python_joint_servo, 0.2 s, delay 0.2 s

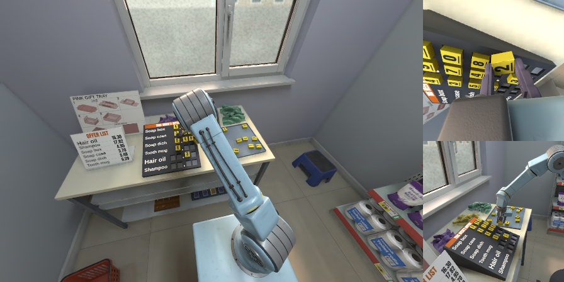R joints -30 47 -24 93 17 38 44, 640 142 112, 21 0 -98, -84 -51 -18, 32. Torso joints 524. Camera 18 168 732, 67 -14 -73, -21 -98 0
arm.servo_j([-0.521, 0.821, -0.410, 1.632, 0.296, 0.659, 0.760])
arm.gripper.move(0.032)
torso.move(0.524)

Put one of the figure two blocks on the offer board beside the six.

arm.servo_j([-0.669, 0.833, -0.513, 1.654, 0.412, 0.644, 1.061])
arm.gripper.move(0.001)
